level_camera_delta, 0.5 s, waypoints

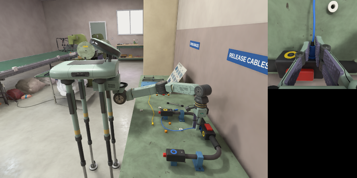R 386 565 780, -1 100 0, 9 0 100, 12. Base. Camera 633, -1 36 93, 100 2 0

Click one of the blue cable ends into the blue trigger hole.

R499500500500500499518
